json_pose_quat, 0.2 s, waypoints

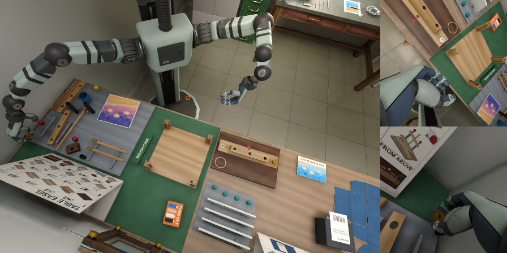R 272 -803 102, -1 1 -100, 57 -82 -1, 18, tips 13 22 104, 19 54 105, 5 53 105, -9 36 47. L 474 138 244, -32 -91 -28, -39 -14 91, 20, tips 12 -23 105, 18 -55 105, 3 -55 105, -10 -56 102. Base. Camera 855 -200 962, -38 18 -91, 36 93 3
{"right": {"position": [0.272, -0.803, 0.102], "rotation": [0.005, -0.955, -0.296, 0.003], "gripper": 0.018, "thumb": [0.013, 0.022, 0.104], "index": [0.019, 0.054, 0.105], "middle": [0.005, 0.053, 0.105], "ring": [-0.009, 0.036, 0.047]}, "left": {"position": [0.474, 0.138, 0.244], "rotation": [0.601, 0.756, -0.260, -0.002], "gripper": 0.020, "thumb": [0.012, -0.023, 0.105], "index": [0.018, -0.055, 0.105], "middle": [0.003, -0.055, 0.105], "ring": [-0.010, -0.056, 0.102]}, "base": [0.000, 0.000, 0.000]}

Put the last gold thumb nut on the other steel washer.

{"right": {"position": [0.271, -0.803, 0.102], "gripper": 0.004, "thumb": [0.014, 0.039, 0.100], "index": [0.019, 0.046, 0.103], "middle": [0.005, 0.044, 0.102]}, "left": {"position": [0.473, 0.138, 0.245], "gripper": 0.019, "index": [0.018, -0.056, 0.105]}, "base": [0.007, 0.009, -0.001]}
